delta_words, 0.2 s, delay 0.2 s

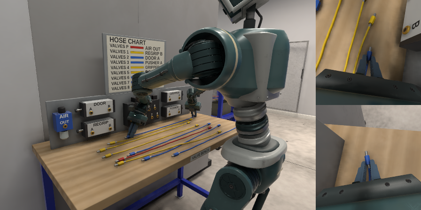R 282 382 1429, 22 86 46, 90 0 -44, 13. L -146 382 999, -35 87 -35, -71 0 71, 13. Base. Camera 397, 0 21 98, 100 -1 0

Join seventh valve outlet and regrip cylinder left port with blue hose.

R left 1 up 17 away 1 tipaway 0 close 13 L left 2 up 17 tipaway 0 close 13 B500500500
